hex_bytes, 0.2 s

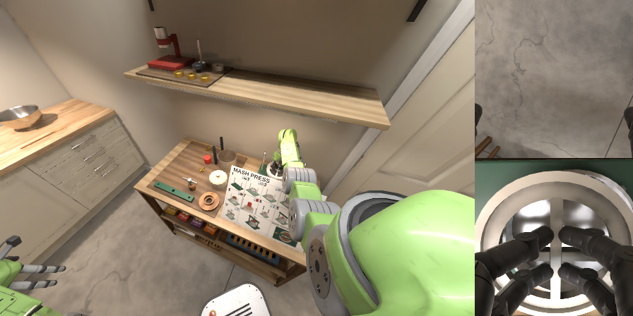R 247 742 616, 0 100 1, 93 1 -37, 3, tips 18 -7 146, 18 12 146, -18 11 146, -18 -8 146. L -642 603 88, -16 96 23, 97 19 -15, 126, tips 18 74 147, 18 -74 147, -18 -74 147, -18 74 147. Base. Head -21 46. Camera 1679, 0 72 69, 100 0 0

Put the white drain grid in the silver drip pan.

7E688A85A7EC80F7E7FFF8008008008008008008008008008008008007FD8037FC800800800000800800800800800800800800800800800800800800800800800
